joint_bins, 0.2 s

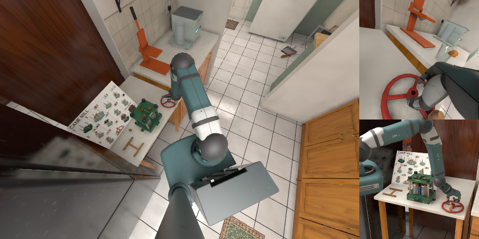R joints 1 67 101 -29 28, 633 15 48, 12 28 -95, 92 -39 0, 28, tips 15 17 124, 15 76 125, 6 44 74. Torso joints 858. Base. Camera -2 151 929, 41 -15 -90, -35 -94 0

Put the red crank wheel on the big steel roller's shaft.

128 135 124 122 129 74 128 128 128 128 128 128 128 128 128 128 128 128 128
